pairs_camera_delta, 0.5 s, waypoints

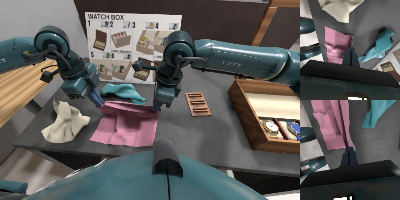R 21 22 432, -19 63 75, 9 -75 65, 2. L -179 5 443, 21 66 72, 13 -75 65, 2. Base. Head 6 49. Camera 430, 0 -66 -75

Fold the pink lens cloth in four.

R: position x=-6 y=+34 z=-6 rotation rx=-0.1 ry=+0.1 rz=+0.1 grip=-2 | L: position x=-7 y=+34 z=-5 rotation rx=-0.1 ry=+0.0 rz=+0.0 grip=-1 | base forward=+0 left=+0 turn_left=+0.0 | head pan=+0.1 tilt=+0.0
